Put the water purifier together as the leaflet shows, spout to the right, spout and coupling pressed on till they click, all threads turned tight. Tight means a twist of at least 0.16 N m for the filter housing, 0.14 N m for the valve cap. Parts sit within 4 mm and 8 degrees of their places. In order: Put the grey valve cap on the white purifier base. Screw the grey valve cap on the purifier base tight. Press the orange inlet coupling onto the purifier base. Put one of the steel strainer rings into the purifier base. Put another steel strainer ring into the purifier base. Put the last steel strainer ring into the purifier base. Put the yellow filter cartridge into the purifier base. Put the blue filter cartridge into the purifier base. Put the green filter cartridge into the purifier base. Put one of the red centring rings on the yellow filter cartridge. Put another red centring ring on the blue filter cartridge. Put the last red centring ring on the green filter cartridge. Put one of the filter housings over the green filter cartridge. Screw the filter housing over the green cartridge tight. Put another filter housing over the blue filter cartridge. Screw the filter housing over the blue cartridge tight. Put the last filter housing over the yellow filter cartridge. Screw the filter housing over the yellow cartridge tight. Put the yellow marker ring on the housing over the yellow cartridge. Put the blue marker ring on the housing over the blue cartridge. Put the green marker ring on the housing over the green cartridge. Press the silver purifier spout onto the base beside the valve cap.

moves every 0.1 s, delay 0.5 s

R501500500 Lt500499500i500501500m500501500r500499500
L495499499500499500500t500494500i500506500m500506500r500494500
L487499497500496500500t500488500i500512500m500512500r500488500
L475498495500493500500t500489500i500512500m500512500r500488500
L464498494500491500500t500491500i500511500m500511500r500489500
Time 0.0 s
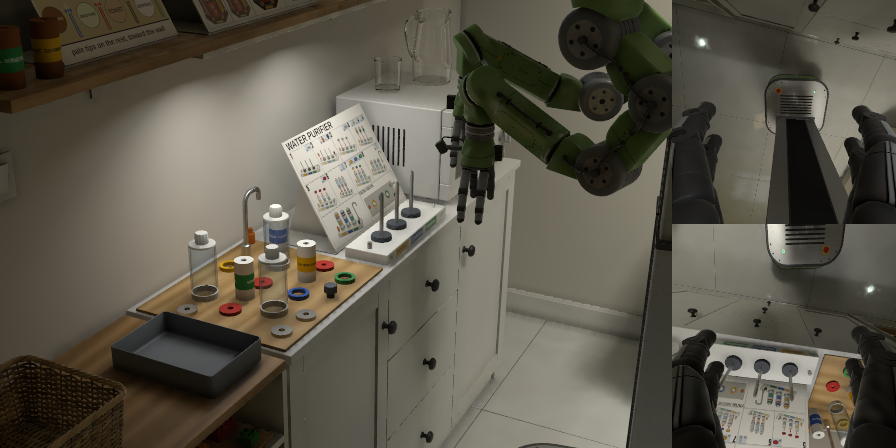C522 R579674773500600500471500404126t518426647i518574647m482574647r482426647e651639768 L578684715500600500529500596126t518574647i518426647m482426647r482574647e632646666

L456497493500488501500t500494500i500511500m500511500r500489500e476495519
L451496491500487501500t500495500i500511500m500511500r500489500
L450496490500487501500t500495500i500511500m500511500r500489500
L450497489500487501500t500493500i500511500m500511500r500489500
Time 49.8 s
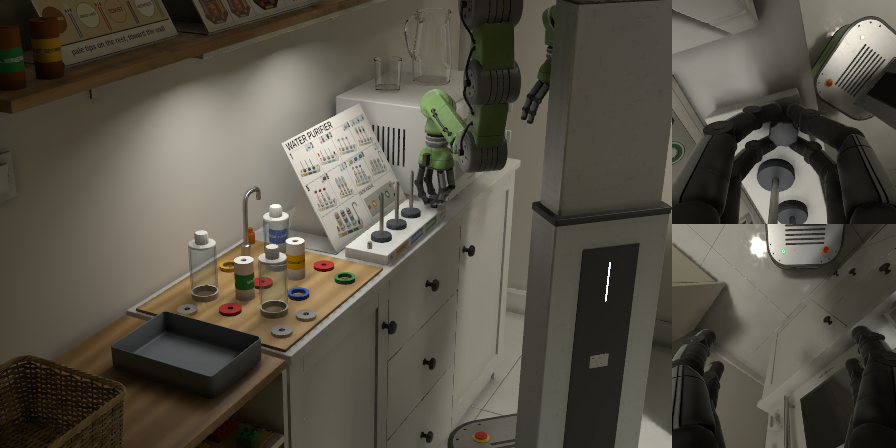C522 R645674855500600500404500472126t518426647i518574647m482574647r482426647e680639793 L567727838500600500572500430003t519509647i518490647m482487647r482512647e586670764

Lm500523488
L501498499500502500500r500478489
L501498499500512500500
L501498499500524500500t499486493i500523488m500523488r500477488
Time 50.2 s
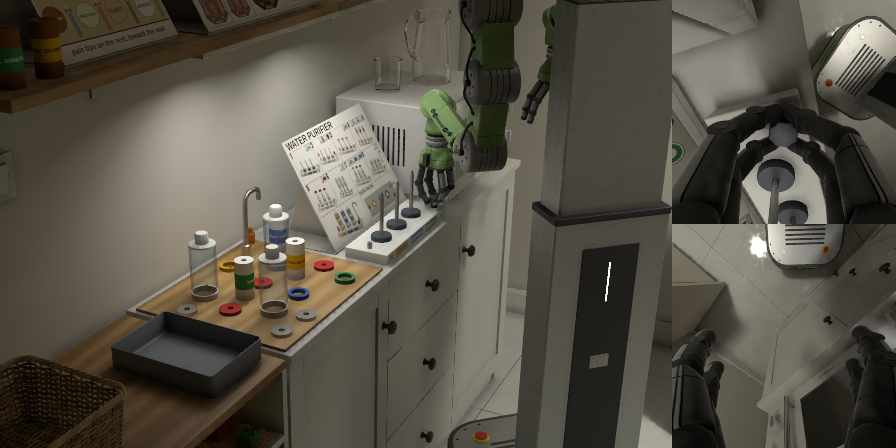C522 R645674855500600500404500472126t518426647i518574647m482574647r482426647e680639793 L567727838499600500572500430000t519505646i518493646m482490646r482509646e586670764

L501498499500538500500t499484491i500525485m500526485r500474486
L501498499500548500500t499482490i500528483m500529483r500471484
L501498499500552500500t499482489i500530481m500530482r500470482
L501498499500553500500
L501498500500553500500
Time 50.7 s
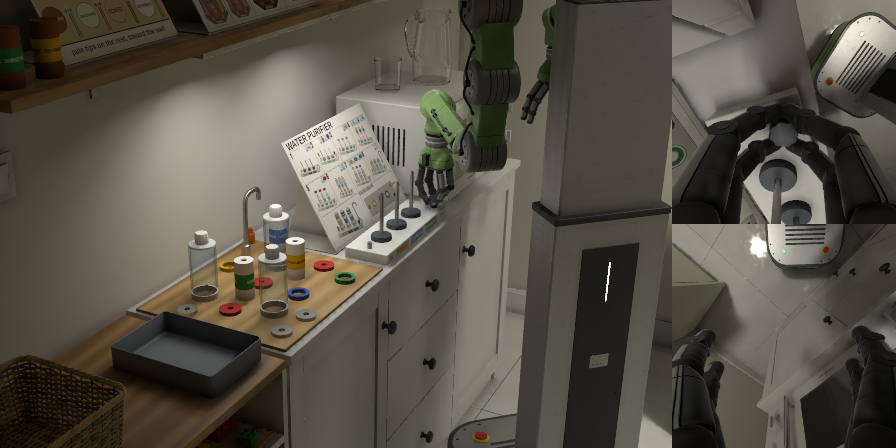C522 R644674855500600500404500472126t518426647i518574647m482574647r482426647e680639793 L567727838500600500563500422000t519505645i518493646m482491646r482508646e586670764

L501498500500553500500
L501498499500553500500t499482489
L501498499500553500500
L501498499500553500500
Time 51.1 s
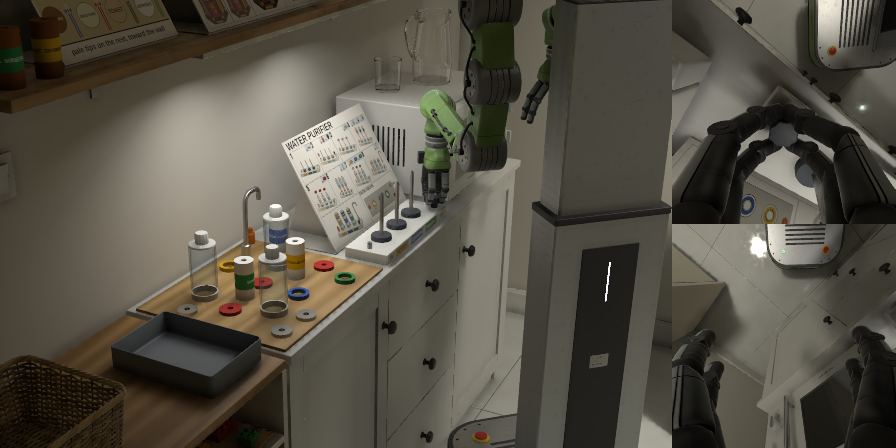C522 R644674855500600500404500472126t518426647i518574647m482574647r482426647e680639793 L567727838500600500487500401000t520504645i518493646m482492646r482508646e586669763

L501498499500553500500
L501498499500553500500
L501498499501553500500
L501498499501553500500
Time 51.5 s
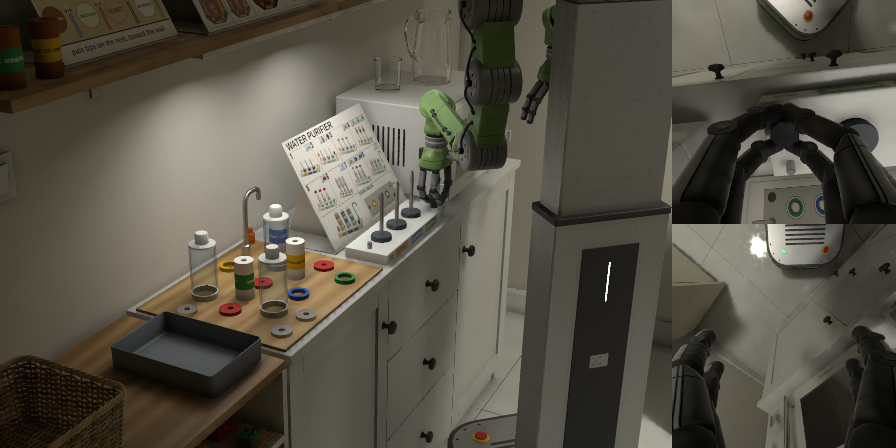C522 R644674855500600500404500472126t518426647i518574647m482574647r482426647e680639793 L567727838500600500421500439000t520504645i518493646m482494645r482507645e586669764

L501498499500554501500
L501498500500554501500
L501498500500553500500
L501498500501553500500
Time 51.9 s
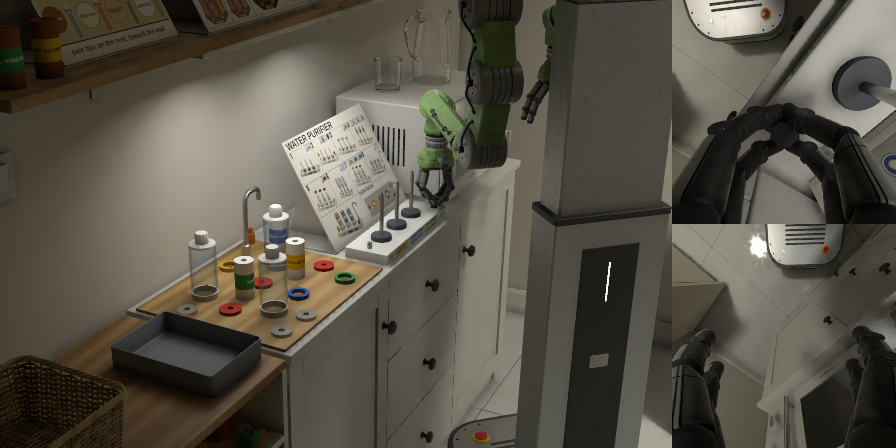C522 R644674855500600500404500472126t518426647i518574647m482574647r482426647e680639793 L567727838500600500401500513000t520504645i518493646m482495645r482507645e586668764

L501498500501553500500
L501498500500553500500
L501498500500553500500
L501498500500553500500
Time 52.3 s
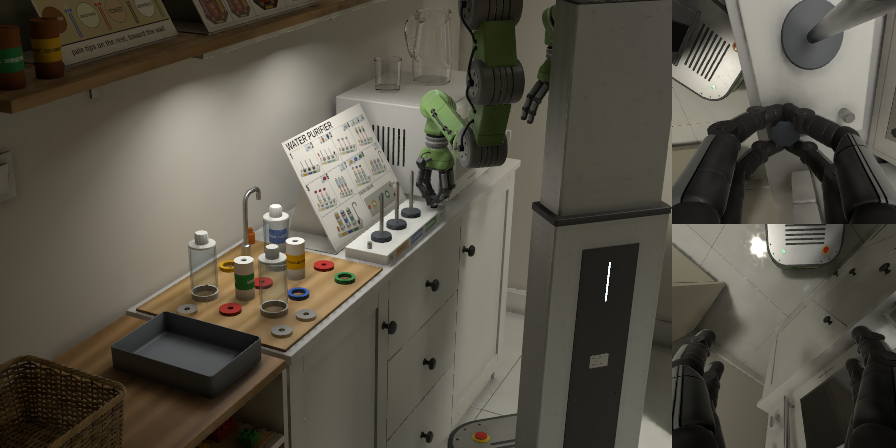C522 R644674855500600500404500472126t518426647i518574647m482574647r482426647e680639793 L567727838500600499432500574000t520504645i518493646m482495645r482507645e586667764

L501498500500551500500
L502498500501543500500
L502498500501533499500
L502498500500518499500
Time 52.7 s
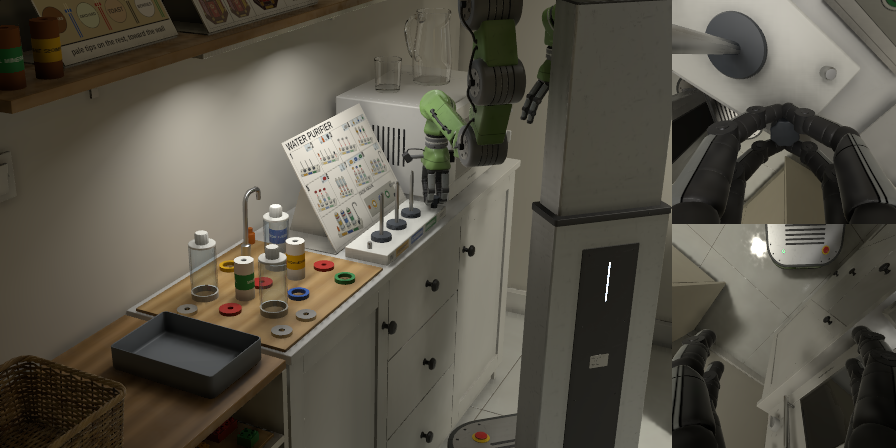C522 R644674855500600500404500472126t518426647i518574647m482574647r482426647e680639793 L567727838500600500505500600000t520503645i518493646m482495645r482507645e586666763

L502498500500506500500
hold
hold
L502498500500511500500
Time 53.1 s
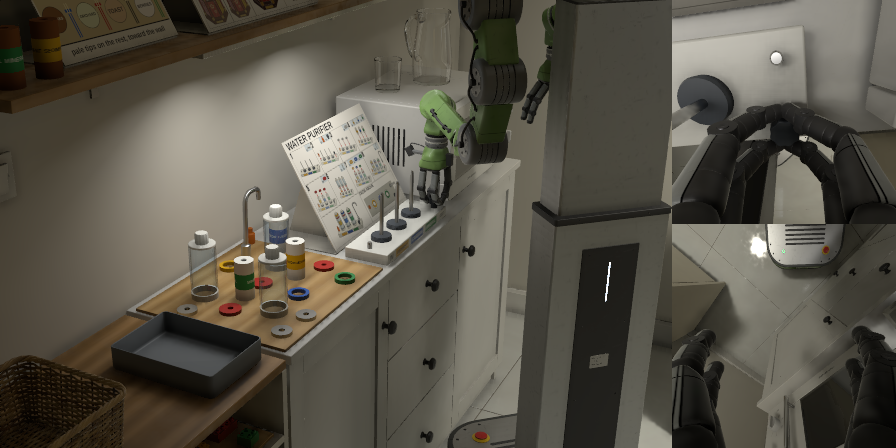C522 R644674855500600500404500472126t518426647i518574647m482574647r482426647e680639793 L566727838500600500571500571000t520503644i518493646m482495645r482507645e586665763

L502498500500524500500
L502498500500536500500
L502498500500543500500
L502498500500540500500
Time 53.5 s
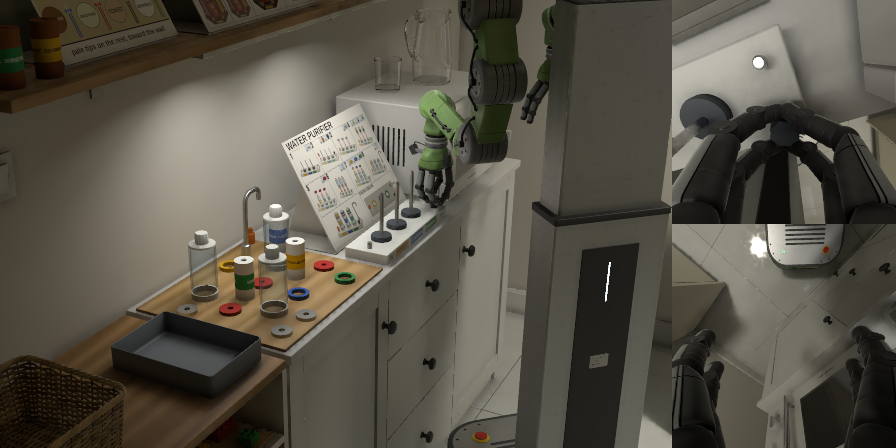C522 R644674855500600500404500472126t518426647i518574647m482574647r482426647e680639793 L566727838500600500575500567000t520503644i518493646m482495645r482507645e586665763

L502498501500531499500
L503498501500518499500t498485491
hold
hold
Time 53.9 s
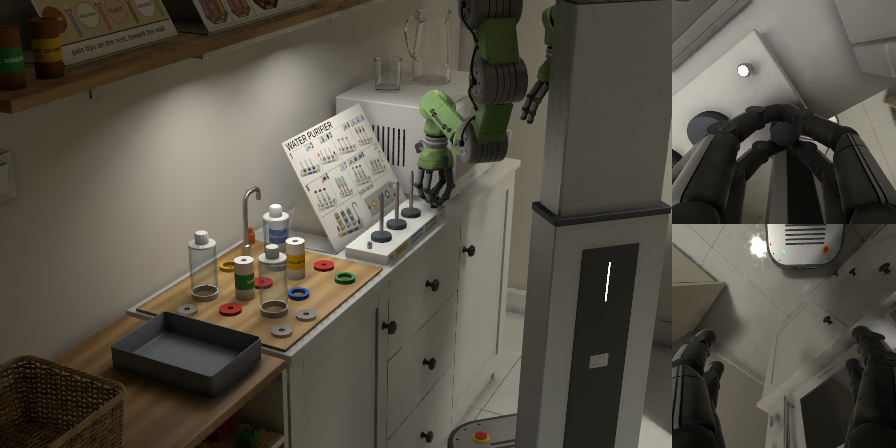C522 R644674855500600500404500472126t518426647i518574647m482574647r482426647e680639793 L566727838499600500597501524000t520501644i518492646m482496645r482507645e586664763

Lm500524484
Lt499493495i500524487m500516490r500480489
Lt499508500i500505496m500498498r500498497
Lt499518503i500492500m500485502r500511501
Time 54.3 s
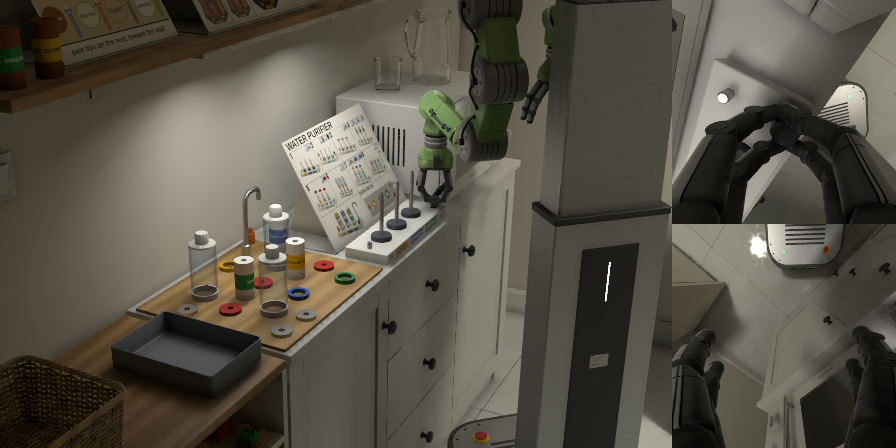C522 R644674855500600500404500472126t518426647i518574647m482574647r482426647e680639793 L566727838500600500600500495000t520500643i518491646m482497644r482507645e586663763

Lt499520504i500489501m500483503r500512502
Lt498519504i500489501m500483503r500513502
Lt498507501m500488501r500507501
Lt499500500i500499500m500497500r500502500
Lt500497500m500502500
Lr500499500
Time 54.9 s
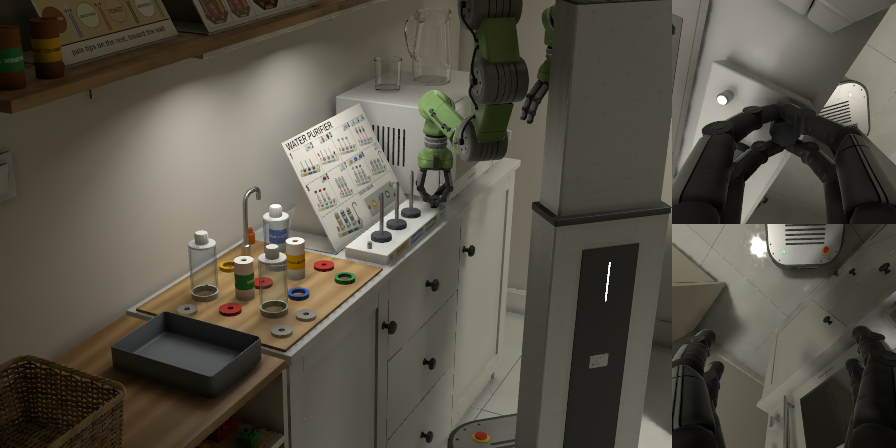C522 R644674855500600500404500472126t518426647i518574647m482574647r482426647e680639793 L567727838500600500600500495008t520511645i518487646m482490645r482511645e586663764

hold
hold
Lm500501500
L500498499
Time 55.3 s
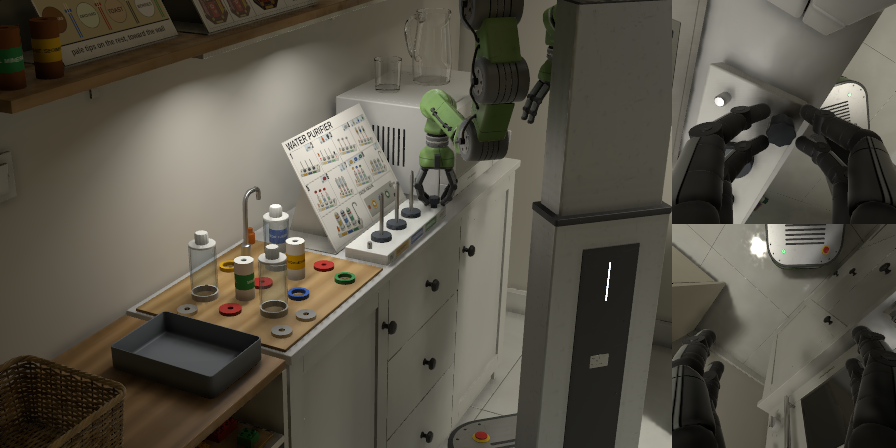C522 R645674855500600500404500472126t518426647i518574647m482574647r482426647e680639793 L567727838500600500600500495025t518521647i518480647m482478647r482520647e586663764

L500490499
L500479500t500503500i500498500m500497500r500503500
L500467503500495500500t500504500i500496500m500496500r500504500
L500459506500490500500m500496500r500504500e498495510
L500458510500486500500
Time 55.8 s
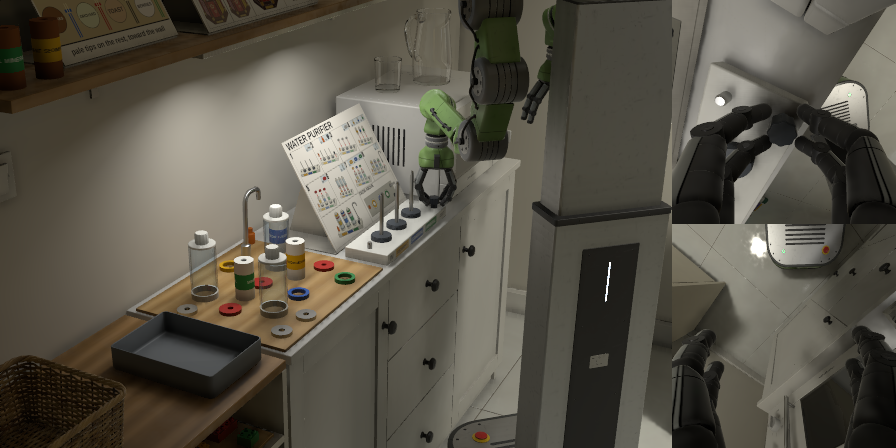C522 R645674855500600500404500472126t518426647i518574647m482574647r482426647e680639793 L567727838500600500600500495023t519520647i518480647m482480647r482520647e586663764

L498462513499483500500
L495467515499482500500
Re500501500 L491471515499482500500e494485521
L485475515500482500500
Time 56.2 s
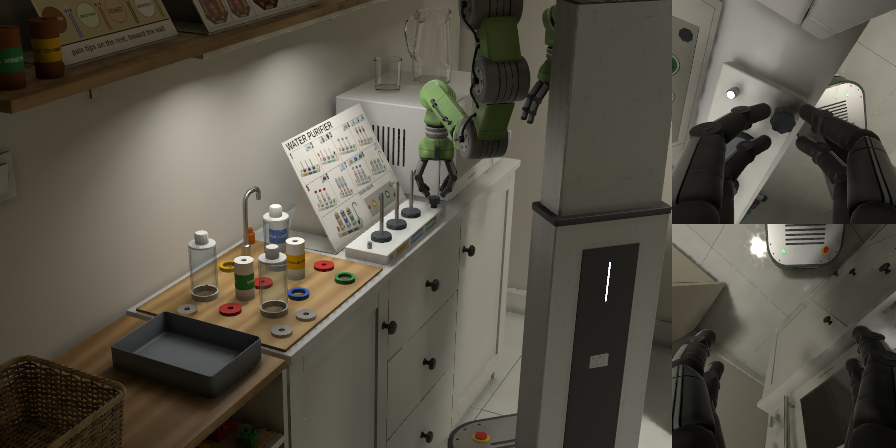C522 R645674855500600500404500472126t518426647i518574647m482574647r482426647e680639793 L567714839500600501600500502030t519523647i518477647m482477647r482523647e586661765

L479478515500482500500
L468481512500483500500
L457484507500484500500
L451488497500484500500
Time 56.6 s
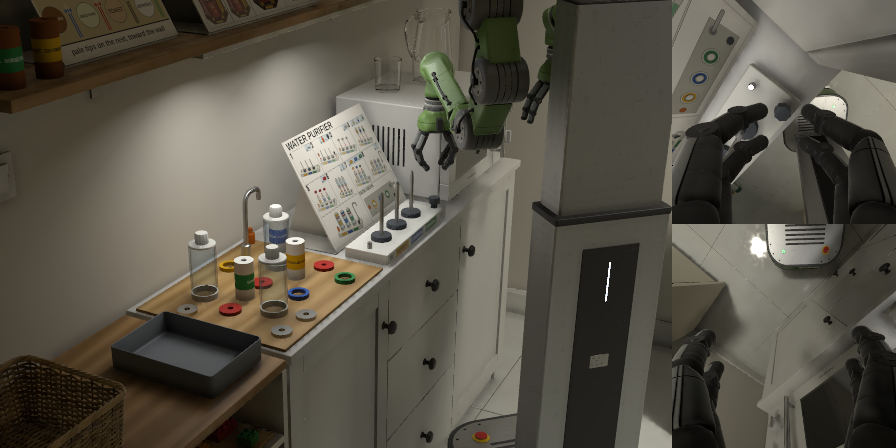C522 R645674855500600500404500472126t518426647i518574647m482574647r482426647e680639793 L564699846500600500596500528031t519524647i518476647m482476647r482524647e584656774

L451490487500485501500
L454491476500486501500
L457492469500486501500
L460493465500486501500
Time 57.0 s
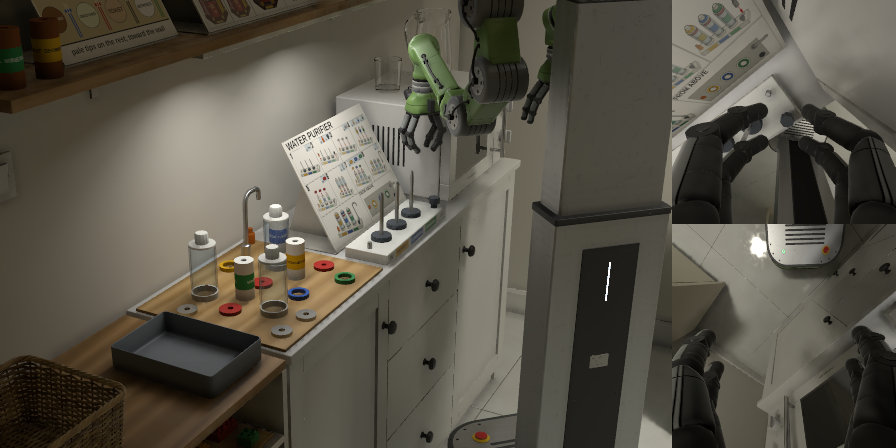C522 R645674855500600500404500472126t518426647i518574647m482574647r482426647e680639793 L553692851500600500587500549031t519524647i518476647m482476647r482524647e578652783

L463493462500487501500
L465493461499487501500
L465494460499487501500
L466495459499487501500
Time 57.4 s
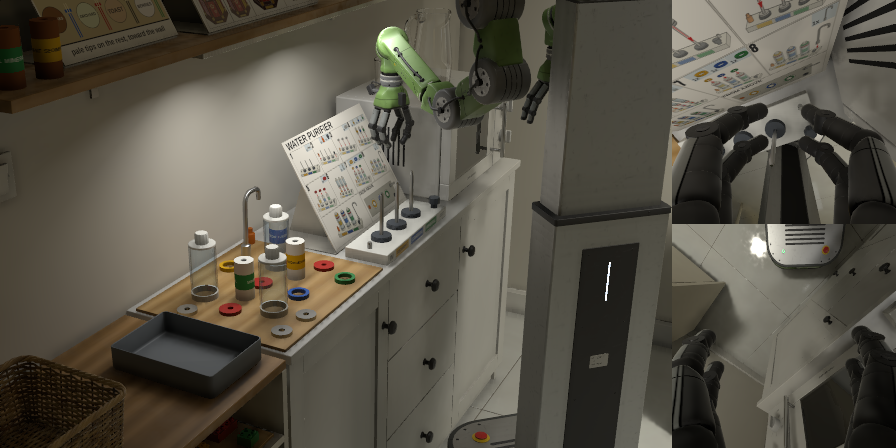C522 R644674855500600500404500472126t518426647i518574647m482574647r482426647e680639793 L531688842501600500572499569031t519524647i518476647m482476647r482524647e573649782

L467495458499487500500
L469495456500487500500
L472496454500486501500
L477498452499485501500
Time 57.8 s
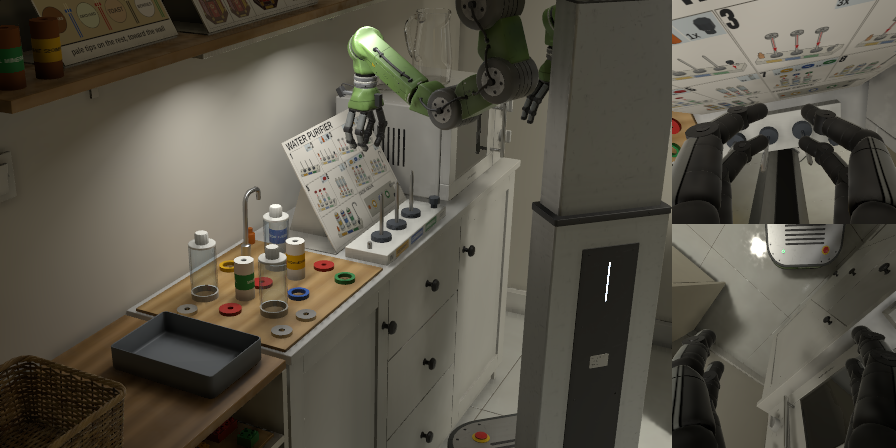C522 R645674855500600500404500472126t518426647i518574647m482574647r482426647e680639793 L517685827500600500559499581031t519524647i518476647m482476647r482524647e570647777

L482500451499484501500
L491503451499483500500
L501505452499482500500
L513506457499483501500
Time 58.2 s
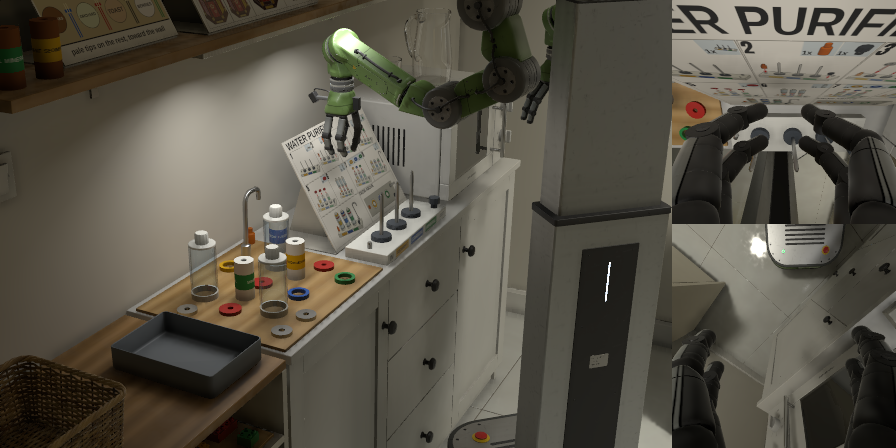C522 R644674855500600500404500472126t518426647i518574647m482574647r482426647e680639793 L501683806501600501539499592031t519524647i518476647m482476647r482524647e566646773

L523506464499485501500
L524505475499488500500
L519503486499492499500
L511502494
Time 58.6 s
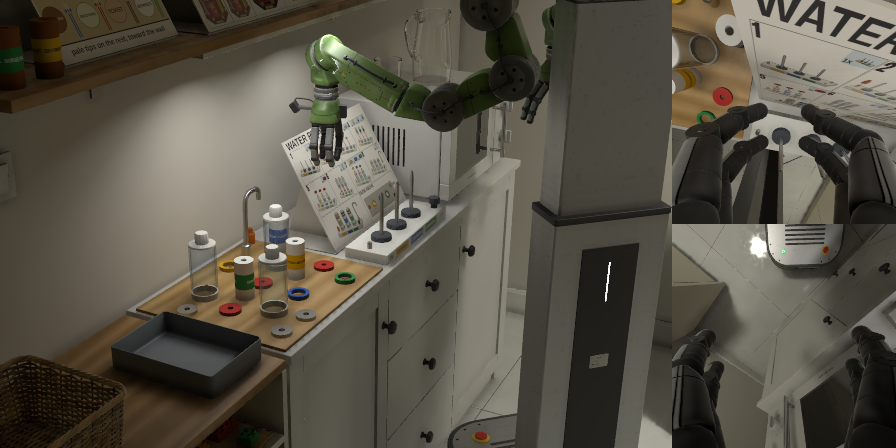C522 R644674855500600500404500472126t518426647i518574647m482574647r482426647e680639793 L497684788501600501518499598031t519524647i518476647m482476647r482524647e568646768

hold
L500500500500500500500
hold
L501499499
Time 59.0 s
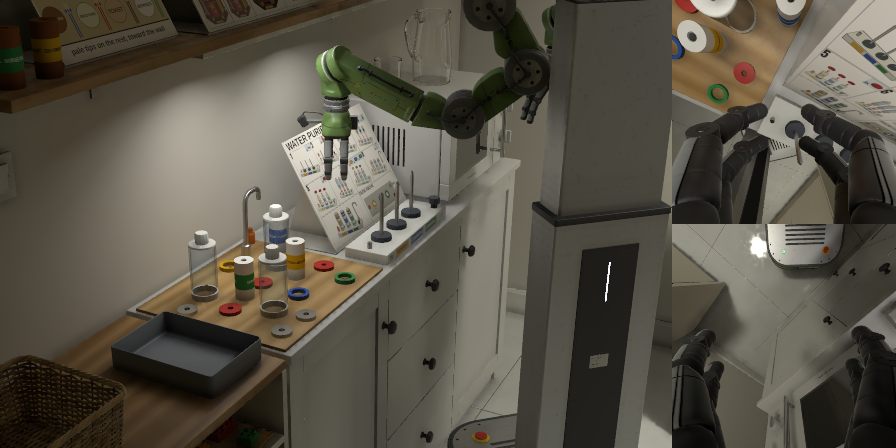C522 R645674855500600500404500472126t518426647i518574647m482574647r482426647e680639793 L505687775500600501497499600031t519524647i518476647m482476647r482524647e578649764

L502500499
R501504499e500503500 L501504499e500504500
R501511499e500511500 L501511500e500512500
R501519500e500519500 L501519500e500519500
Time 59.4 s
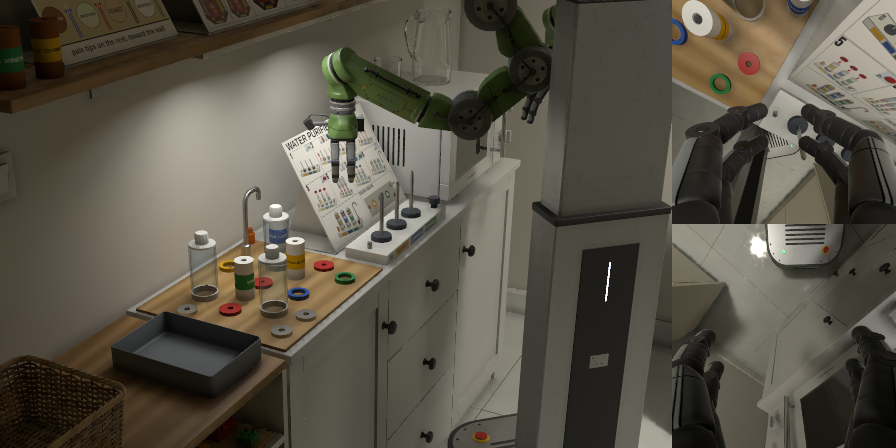C522 R644674855500600500404500472126t518426647i518574647m482574647r482426647e680639793 L506687774500600500496500600031t519524647i518476647m482476647r482524647e579649764

R501525500e500524500 L501524500e501524500
R500527500e500526500 L500527500e500525500
R500525499e500525500 L500524499e500524500
R501523499e500524500 L501523499e500523500
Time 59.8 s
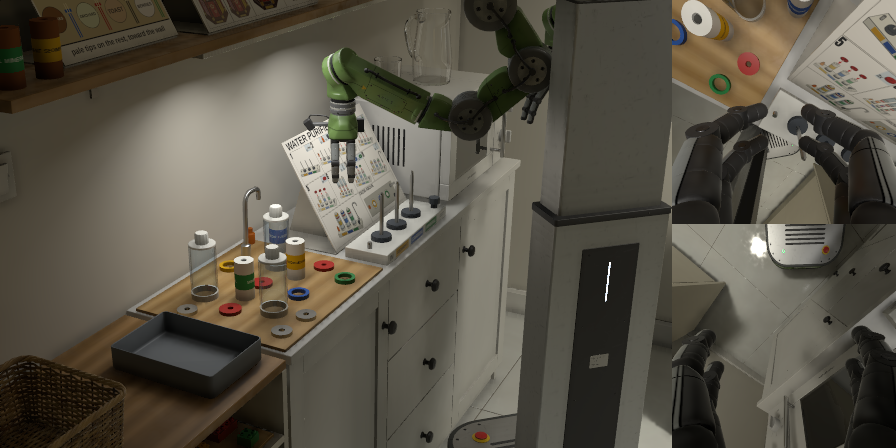C522 R645676855500600500404500472126t518426647i518574647m482574647r482426647e680642793 L506688774500600500496500600031t519524647i518476647m482476647r482524647e579651764

R501522499e500523500 L501522499e500523500
R501521499e500522500 L501521499e500523500
R501518499e500519500 L501517500e500520500
R501511500e499513501 L501511500e499514501
